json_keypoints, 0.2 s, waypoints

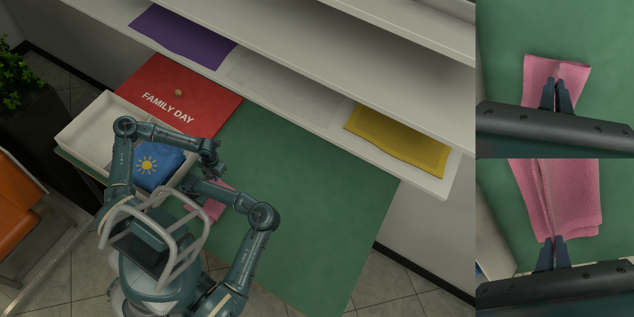R 302 146 86, 7 3 -100, 18 -98 -2, 6. L 435 167 82, 3 -15 -99, 18 -97 15, 5. Base. Camera -39 -295 1420, 40 29 -87, 67 -74 5
{"right": {"points": [293.3, 142.7, 205.6, 299.4, 159.3, 86.2, 304.2, 133.5, 85.7]}, "left": {"points": [431.2, 184.8, 200.6, 437.0, 154.7, 83.9, 432.5, 178.8, 80.1]}, "base": [0.0, 0.0, 0.000]}

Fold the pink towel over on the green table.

{"right": {"points": [290.8, 162.0, 185.7, 296.7, 177.2, 66.0, 301.7, 150.2, 66.0]}, "left": {"points": [427.7, 207.6, 179.6, 434.3, 172.7, 64.3, 429.9, 196.0, 59.6]}}
